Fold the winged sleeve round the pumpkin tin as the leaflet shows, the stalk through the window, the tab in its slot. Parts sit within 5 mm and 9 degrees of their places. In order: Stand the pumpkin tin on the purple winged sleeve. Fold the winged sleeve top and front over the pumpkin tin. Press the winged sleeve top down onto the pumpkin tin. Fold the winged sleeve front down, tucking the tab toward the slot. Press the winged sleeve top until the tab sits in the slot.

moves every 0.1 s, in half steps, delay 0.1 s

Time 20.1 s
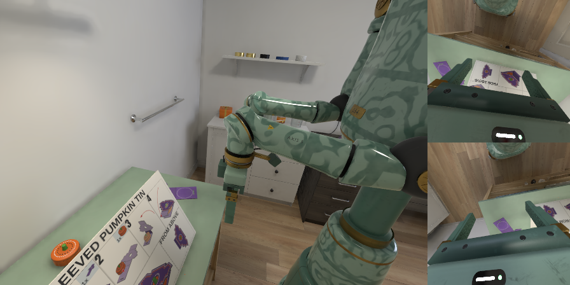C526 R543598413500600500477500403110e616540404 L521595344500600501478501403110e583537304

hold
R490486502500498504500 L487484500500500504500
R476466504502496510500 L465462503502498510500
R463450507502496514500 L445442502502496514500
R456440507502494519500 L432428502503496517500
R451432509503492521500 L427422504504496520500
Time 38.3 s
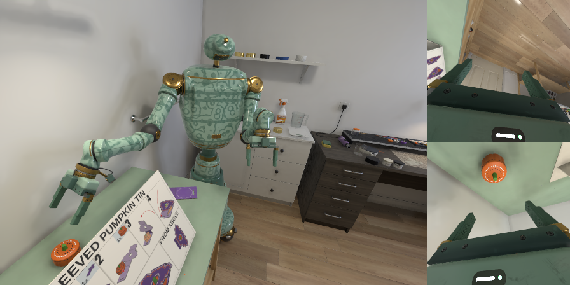C526 R393628355467576443587500451110e434598454 L565617428502590457600500506110e562617505

R499540502e506548496 L500540500e497544496
R499538502e507548495 L499538502e495544496
R502538501e507548495 L499538502e493544496
R502538501e507546495 L500538500e495544496
R500536500e508546493 L500536500e501542494
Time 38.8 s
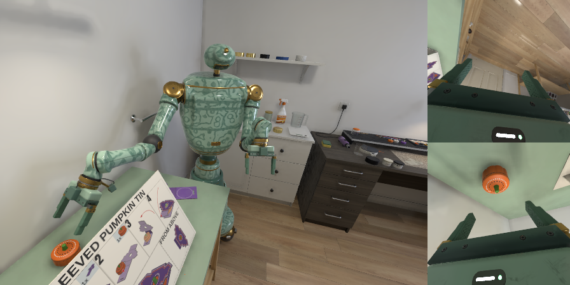C526 R393639355467575443587500451110e436612453 L564629428502590457600500506110e562629504

R500536500e508546493 L499536502e510544494
R499534502e511546492 L501536503e507544495
R499526502e512544490 L502528501e489540490
R500514500e512534490 L500514500498500499500e477528489
R500502500e508514493
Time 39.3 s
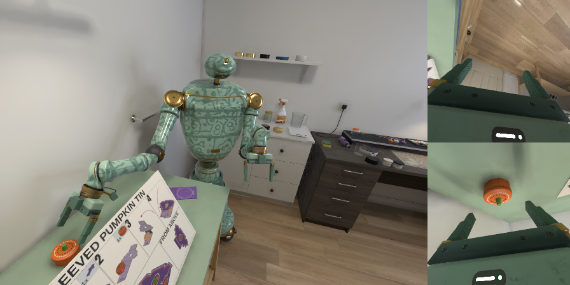C526 R393648355467576443587501451110e439625451 L565638428502590457600500506110e562641503

hold
hold
hold
hold
R495522491500500500492
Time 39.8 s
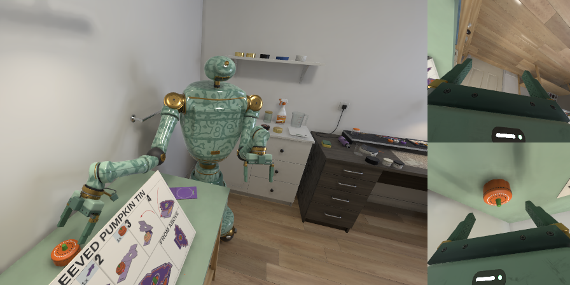C526 R393648355467575443587500451110e440626450 L565639428503590456600500506110e560642502

R491542482
R486554478
R486556475498500499500
R487548476
R487536480
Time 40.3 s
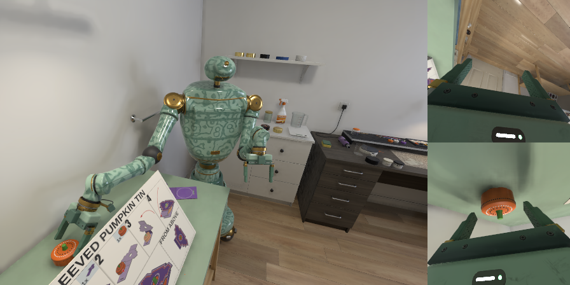C526 R390658351467576443587500450102e435623449 L564639428503590456600500506110e560642502

R494518490
R499506497
hold
hold
R499498502500500500460
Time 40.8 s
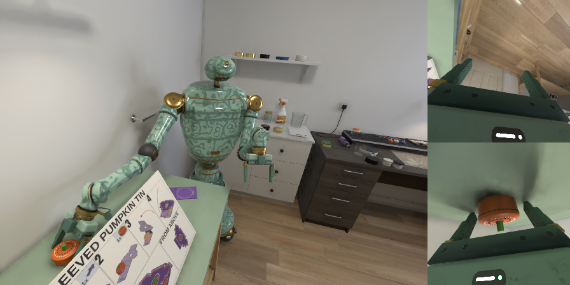C526 R388665347468575443587500450102e432619446 L565639428503590456600500506110e560642502

R499498502500500500460
R502500501500500500460
R500500500500500500490
R500500500500500500490
R500500500500500500490e487500503
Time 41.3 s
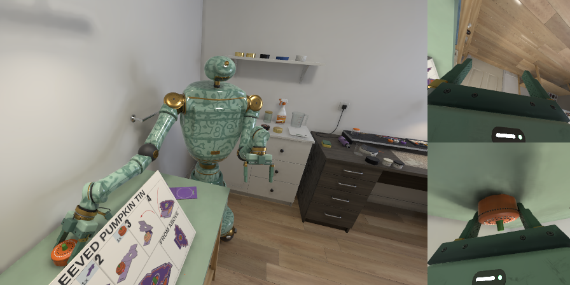C526 R388664347467575443587500450075e432619446 L564639428503590456600500506110e560642502

Re476500508
R499500502e471498510
R498500504e471496510
Re470494507
Re471492506
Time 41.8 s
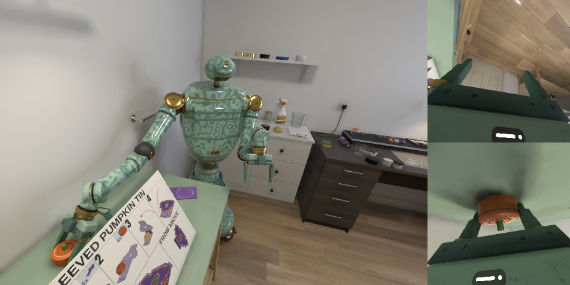C526 R388664347468575443587500450075e427619448 L565639428503590456600500506110e560642502

R499498502e472492506
R508484511501494498500e473508518
R523466522501488498500e474526534
R529446536500484500500
R532432549500480500500
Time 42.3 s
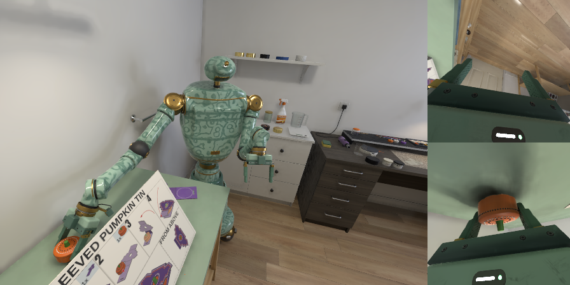C526 R391661350470576442589500454075e419620453 L564639427503590456600500506110e560642502

R527426562500476500500
R523426571500474500500
R521430579501474498500
R518434585501474498500e441498567
R522440587501474498500e441492569
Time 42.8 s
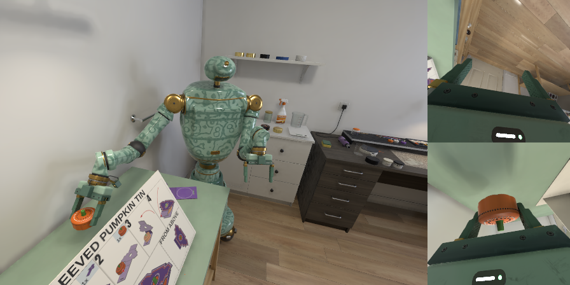C526 R399643367484575436597500475075e409628470 L564639428503590456600500506110e560642502

R529446590501472498500 L499498502
R540454591500472500500
R499492502498500499500 B500500500
hold
L500498500
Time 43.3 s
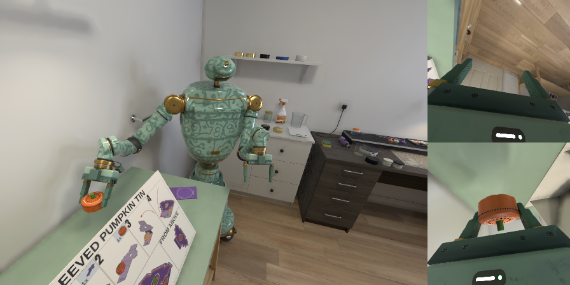C526 R402636377491576435599499485075e402627478 L564639428503590456600500506110e560642502

hold
hold
hold
Le522502500
Le538502499
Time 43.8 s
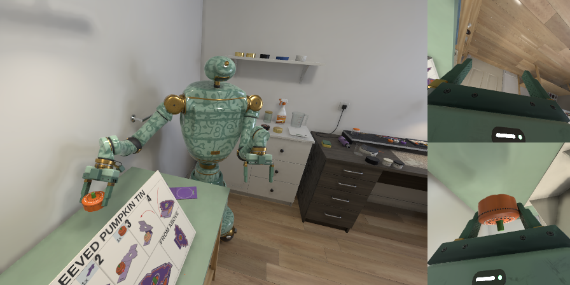C526 R402635377491575435599499485075e402627478 L564639428503590456600500506110e560642502

hold
hold
hold
B501503497
B504510490
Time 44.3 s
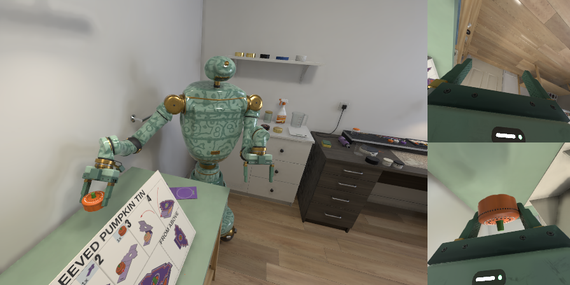C526 R402635377491575435599499485075e402627478 L564639428503590456600500506110e565642502

B508520480
B512530470
B516538461
B520546454
B523552448
